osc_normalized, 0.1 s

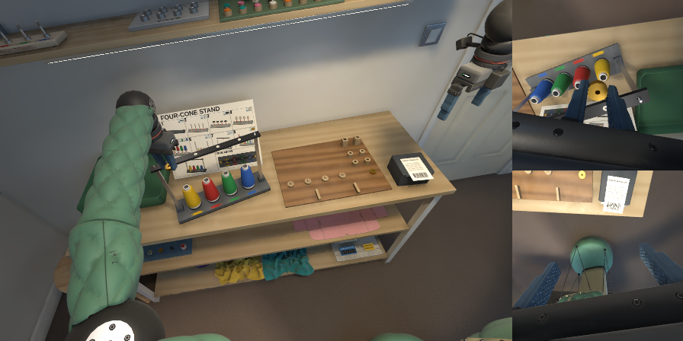R 580 -211 424, 0 0 -100, 0 -100 0, 110. L 874 563 324, -1 -1 -100, 59 81 -1, 25. Base. Camera 271 464 855, 64 -19 -75, -39 -91 -11

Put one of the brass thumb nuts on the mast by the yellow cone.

[0.000, 0.000, 0.000, 0.000, 0.000, 0.000, -1.00, 0.057, 0.092, -0.009, 0.003, -0.003, 0.029, 1.00, 0.000, 0.000, 0.000]
